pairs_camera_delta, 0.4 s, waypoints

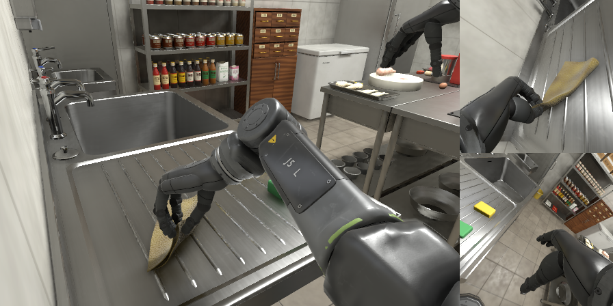R 403 -193 672, -2 90 44, -53 -38 76, 96, tips 15 -12 123, 21 106 124, 4 106 125, -13 107 122, -28 104 102. L -80 117 493, -23 92 32, 92 31 -25, 1, tips 15 -37 124, 21 -53 126, 4 -54 125, -13 -48 121, -27 -50 109. Camera 1281, 2 -90 -44

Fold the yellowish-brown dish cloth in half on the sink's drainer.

R: position x=+0 y=+0 z=+0 rotation rx=+0.0 ry=+0.0 rz=+0.0 | L: position x=-16 y=-77 z=+32 rotation rx=-15.4 ry=+2.4 rz=+8.3 grip=-1 thumb thumb_x=+0 thumb_y=-2 thumb_z=+0 index index_x=+0 index_y=+0 index_z=-1 middle middle_x=+0 middle_y=+0 middle_z=+0 ring ring_x=+0 ring_y=+0 ring_z=+0 little little_x=+0 little_y=+0 little_z=+0
